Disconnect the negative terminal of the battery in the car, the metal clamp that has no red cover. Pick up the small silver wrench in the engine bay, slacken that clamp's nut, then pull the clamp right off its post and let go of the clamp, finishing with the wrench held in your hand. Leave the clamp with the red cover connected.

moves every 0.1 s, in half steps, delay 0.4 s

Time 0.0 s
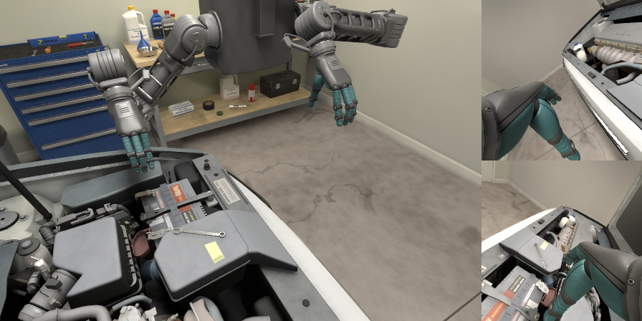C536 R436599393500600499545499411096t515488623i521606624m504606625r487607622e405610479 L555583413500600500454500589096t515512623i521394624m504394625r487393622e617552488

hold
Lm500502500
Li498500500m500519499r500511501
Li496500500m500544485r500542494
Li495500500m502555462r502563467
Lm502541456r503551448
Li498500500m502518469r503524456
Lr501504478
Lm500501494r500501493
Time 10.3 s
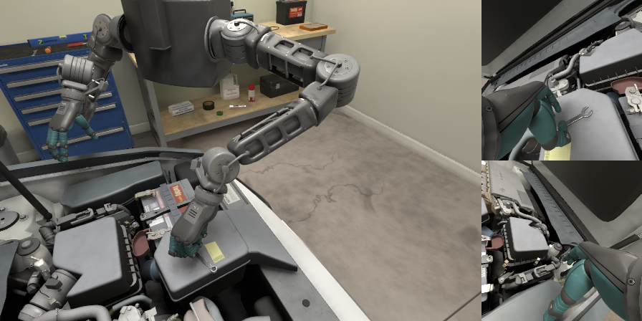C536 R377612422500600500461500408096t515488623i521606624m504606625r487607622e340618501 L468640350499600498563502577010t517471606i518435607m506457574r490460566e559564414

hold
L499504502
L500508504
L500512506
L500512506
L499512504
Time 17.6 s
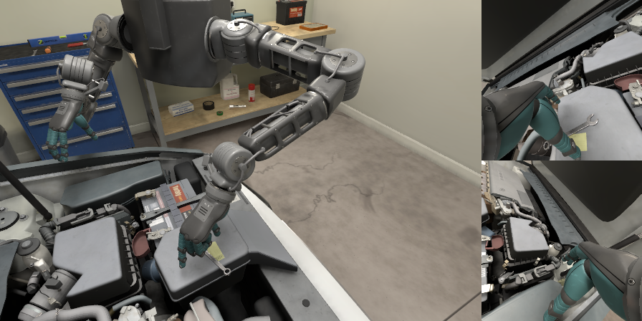C536 R377612422500600500461500408096t515488623i521606624m504606625r487607622e340618501 L475634347499600498566502575068t517510624i515398625m506457574r490460566e562562418

Ri496500500m500461491r500472499
Ri495500500m501444468r501440477
Rm502454454r502442452
Ri498500500m502477460r505467452
Rm501494479r502492468
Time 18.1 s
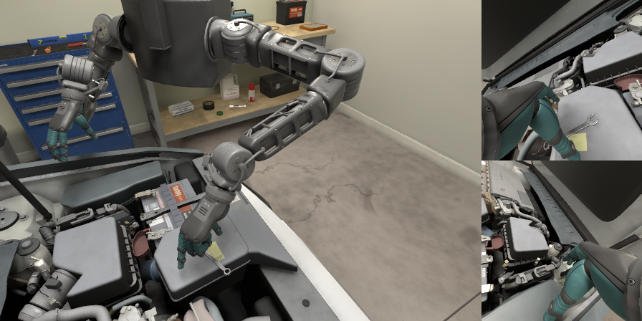C536 R377612422500600500461500408096t515488623i520606624m504598625r487603622e340618501 L475634347499600498566502575072t515512623i515394624m506457574r490460566e562562418

hold
Rr500500494
Rt500509501i500491501 L503500499499502502500t500486502i500509502
Rt500512501i500489501 L510500497498502506500t500484502i500511502
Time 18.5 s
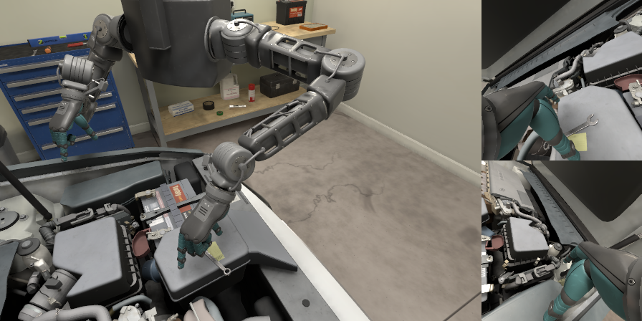C536 R377612422500600500461500408072t515488623i516604624m506545582r490541580e340618501 L475634347499600498566502575072t515512623i515394624m506457574r490460566e562562418

Rt500514501i500486501 L520500493497504514500t500486501i500514501
Rt500512500i500487500 L534500490493508523500t500491500i500511500
Rt500513500i500487500 L542500487491508529500t500491499i500511499
Rt500513500i500488500 L538500487490506526500t500490500i500511500
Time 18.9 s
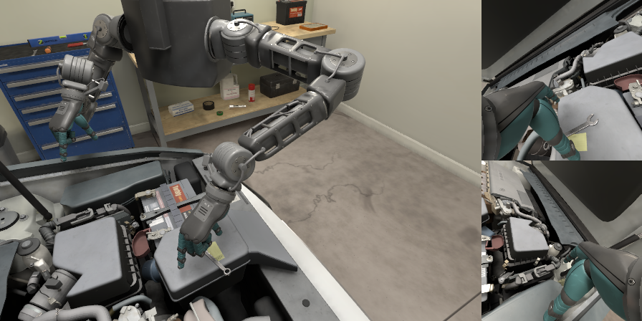C536 R377612422500600500461500408069t515490624i515603625m506544575r490540566e340618501 L475634347498600498566502575068t515509624i515396624m506457574r490460566e562562418

Rt500512500i500488500 L529498488491506522500t500490500i500512500
Rt500510500i500495500 L523500492493506519500t500490500i500512500
Rt500502500i500495500 L523498490493504517500t500491500i500511500
Rt500502500 L519500495495504513500t500491500i500505500
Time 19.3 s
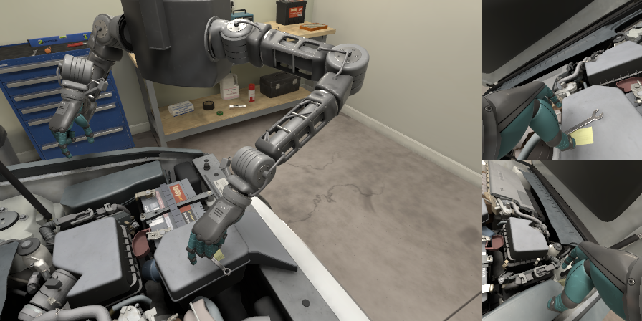C536 R377612422500600500461500408039t515509624i516583625m506544575r490540566e340618501 L481634345482598493568517571040t515491625i515415625m506457574r490460566e567560424

Rt500498500i499500500 L513500494496502511500t500497500i500504500
Rt500510498i500491498m500500498r500500499 L509500495496502509500i500501500
Rt500501500i500499500m500500499r500499500 L510500496497502507500t500497499i500505499m500500499r500500499
Rt501510499i501490499m500500498r500500499 L512500498498502506500t500499500i500501500m500499500r500501500
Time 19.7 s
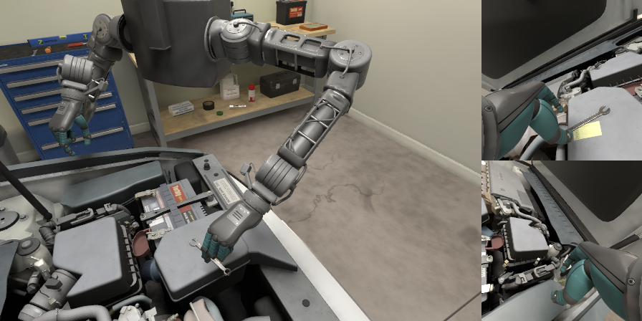C536 R377612422500600500461500408025t515518624i516574625m506544575r490540566e340618501 L486634343470595489568530567021t515479625i515429625m506457574r490460566e569559427

Rt500498501i500503501m500500501r500500501 L510500497497502507500t500496499i500503499m500500499r500500499
L508500497497502507500i500502500m500500498r500500498
Re500500500 L508500497497504507500t499500500i500499500m500500501r500500501e502514505
L509500495497504507500t500501501r500500501
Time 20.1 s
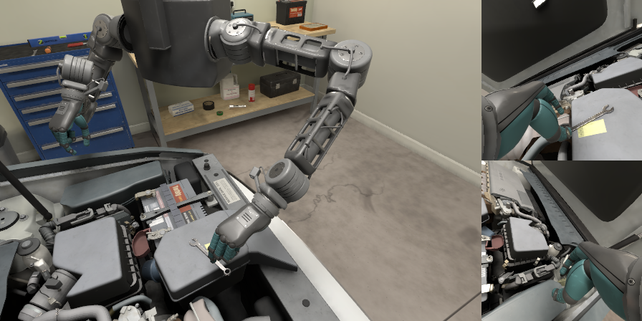C536 R377612422500600500461500408019t515523624i516570625m506543573r490540566e340618501 L488634342464592487567535566016t515475624i516433625m507457574r490460566e570560428

L510502497498504510500e503522510
L506500496496502511500i499499500e503534514
L508502497496502509500e503540519
L515502495496502509500e503542520
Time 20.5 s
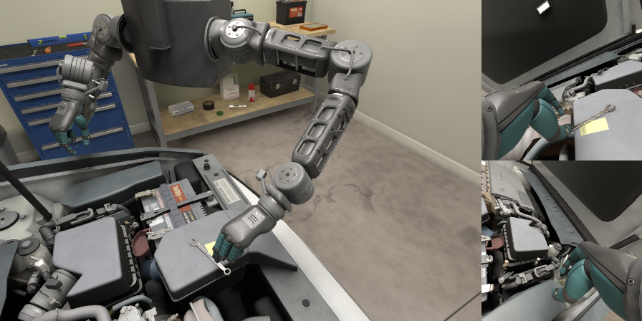C536 R377612422500600500461500408021t515522625i516572625m506543574r490540566e340618501 L489634341459590486566540564014t515474624i516433625m507457573r490460565e570561429

L519506495496502509500
L515500495496502509500
L511500494496502511500
L509502495496502511500
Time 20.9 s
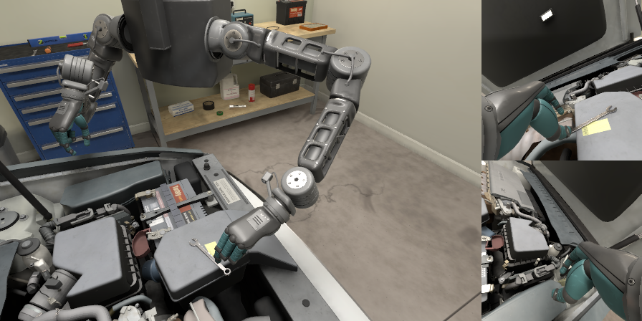C536 R377612421500600500461500408021t515522625i516572625m506543574r490540566e340618501 L491634340453587485565545561016t515474625i515432625m507456575r490460566e571568432

L510504496495502513500
L515508495491506522500e483582526
L522514494487510532500e468614532
L519522497487510538500e448626529
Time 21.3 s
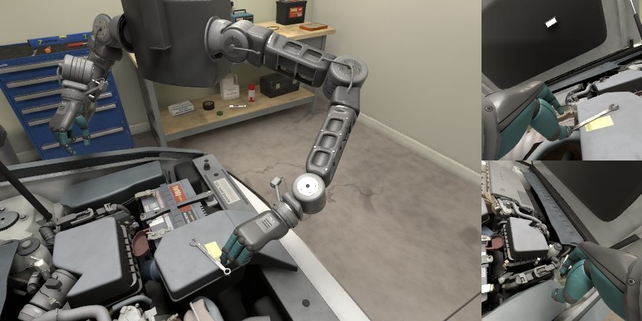C536 R377612421500600500461500408021t515522625i516572625m506543574r490540566e340618501 L494634339447583483562552559016t515474625i515432625m507456575r490460566e571573434

L512522496487510538500e434614514
L505526498488510536500e426596502
L503524499487510532500e426574490
L500518500490508524500e440550489
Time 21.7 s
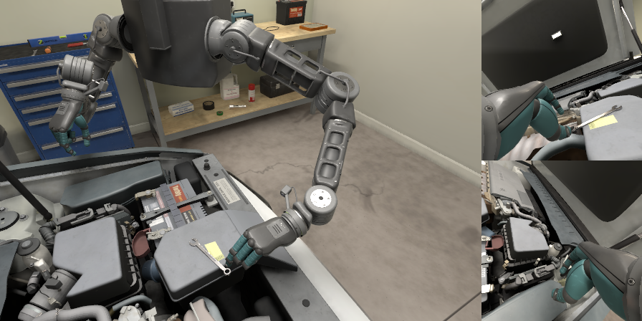C536 R377612422500600500461500408021t515522625i516572625m506543574r490540566e340618501 L497636338433572481555565552016t515474625i515432625m507456575r490460566e565593439

L500512500494504515500
hold
L500502500499500502500
hold
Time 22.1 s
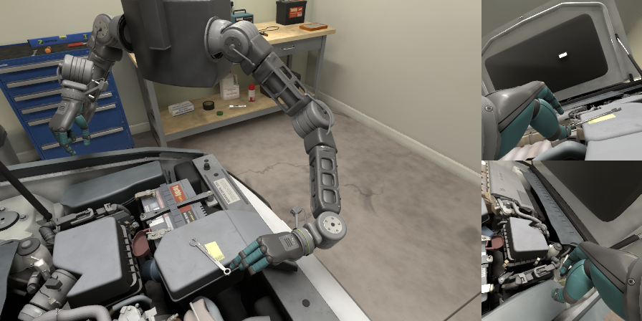C536 R377612422500600500461500408021t515522625i516572625m506543574r490540566e340618501 L497639338418554480542580543016t515474625i515432625m507456575r490460566e553606439

L500500500
hold
hold
hold
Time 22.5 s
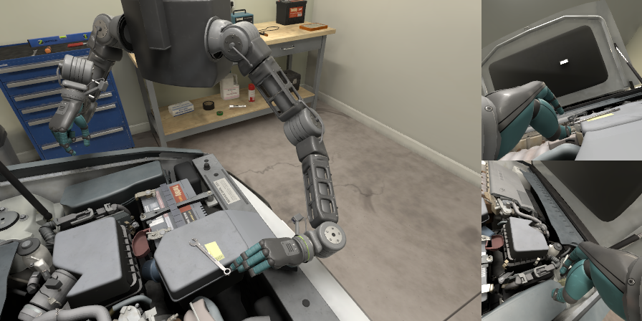C536 R377612422500600500461500408021t515522625i516572625m506543574r490540566e340618501 L497641338414547481537584540016t515474625i515432625m507456575r490460566e548610438

hold
L494502500
L486504498e487510501
L477508497e480516501
L475510497e477518499
L482510497e481514499
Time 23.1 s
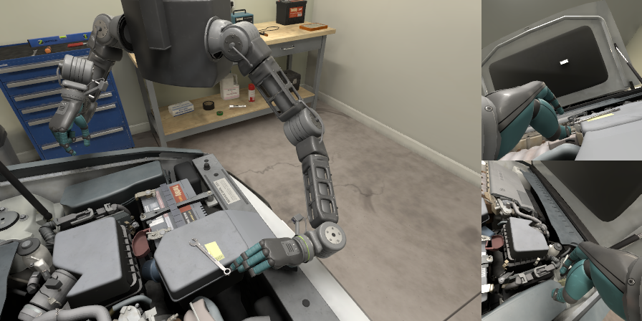C536 R377612422500600500461500408021t515522625i516572625m506543574r490540566e340618501 L497641338414547481537584540016t515474625i515432625m507456575r490460566e548610438

L488506497e484510498
L494504498e490506498
hold
hold
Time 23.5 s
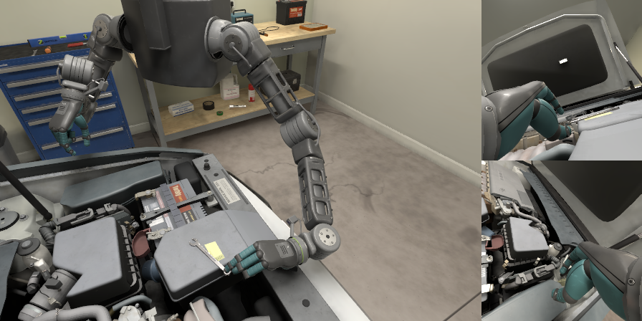C536 R376612422500600500461500408021t515522625i516572625m506543574r490540566e340618501 L493642338414547481537584540016t515474625i515432625m507456575r490460566e544613438

L500500500t500493499i500504500
hold
Li500504500
Lt500496500i501504500
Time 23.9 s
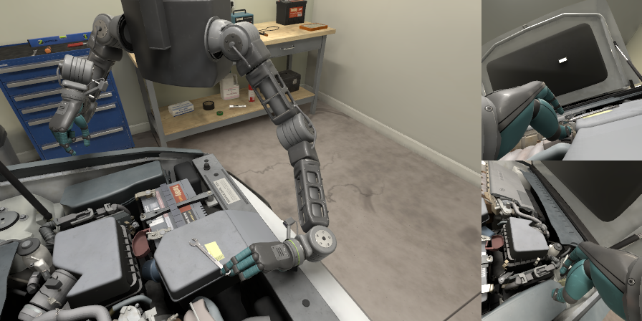C536 R377612422500600500461500408021t515522625i516572625m506543574r490540566e340618501 L492643337414547481537584540016t515474625i515432625m507456575r490460566e543614437

Li501504500
Lt500497500i500504500
Lt500496500i500504500
Lt500496500i500504500
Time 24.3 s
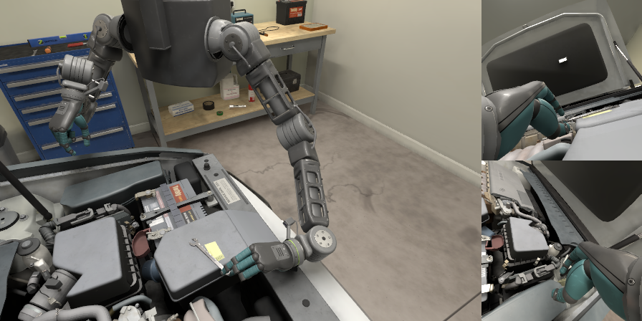C536 R377612422500600500461500408021t515522625i516572625m506543574r490540566e340618501 L491643337414547481537584540007t515468624i515436625m507456575r490460566e543614437

Lt500496500i501504500
Lt500496500i501504500
Lt500495500i501504500
Lt500499500i500501500
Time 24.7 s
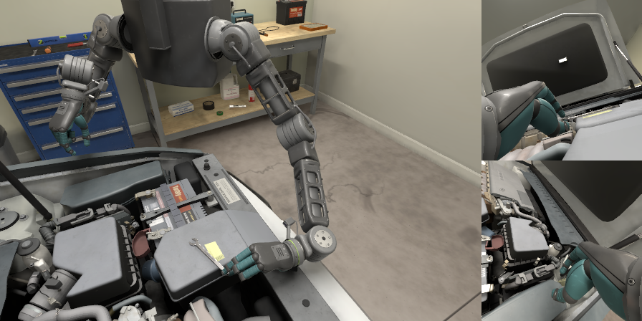C536 R377612422500600500461500408021t515522625i516572625m506543574r490540566e340618501 L491643337414547481537584540000t515464624i516441625m507456575r490460566e543614437

Lt501488495i501512495m500500498r500500499
Lt503477489i504523489m500500497r500500497
Lt504469484i506529484m500500497
Lt503473486m500500497r500500497
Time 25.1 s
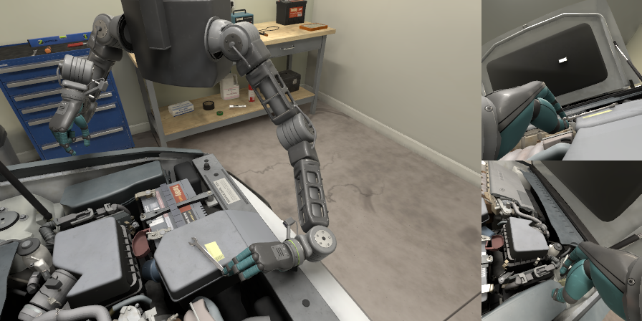C536 R377612422500600500461500408021t515522625i516572625m506543574r490540566e340618501 L491643337414547481537584540000t515462625i516443626m507456575r490460566e543614437

Lm500500497r500500497
Li505525486m500500497
Lm500500497r500500497
L500498500
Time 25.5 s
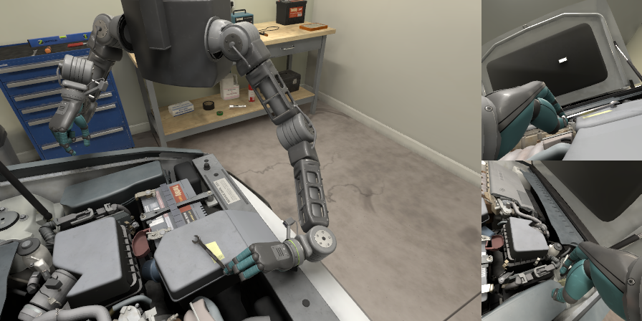C536 R377612422500600500461500408021t515522625i516572625m506543574r490540566e340618501 L491643337414547481537584540000t516457623i517447624m507456571r490460563e543614437

L499492502t502475487i505525487m500500497r500499497
R502502501 L499484504e502504512
R501504503 L494470509498500499500t502476488i504524487m500500497r500499498e503508520
R502506505 L490458515496502499500e501512524
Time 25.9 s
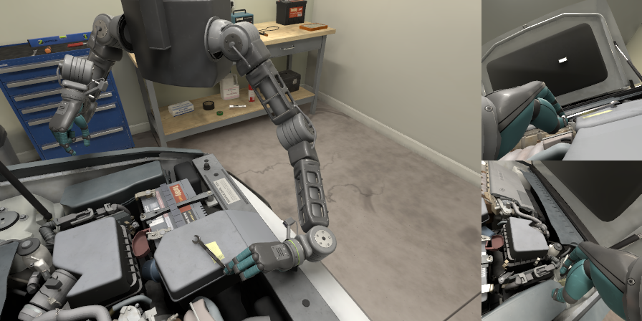C536 R377612422500600500461500408021t515522625i516572625m506543574r490540566e340618501 L491643337414547481537584540000t516457623i517447624m507456568r490460559e543614437

R502508505 L479454526489508496500e500512526
R504512506 L468458537481512494500m500499498r500499499
R504514506 L455464549475518492500
R505516509 L449468557470522490500
